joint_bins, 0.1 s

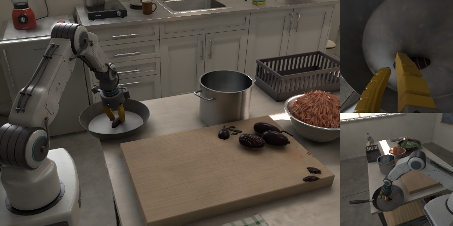R joints -56 52 89 23 90, 365 458 19, 15 23 -96, -53 -80 -28, 24. Torso joints 523. Camera 199 -782 763, 26 82 -51, 95 -31 -1

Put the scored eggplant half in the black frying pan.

128 128 128 128 128 45 128
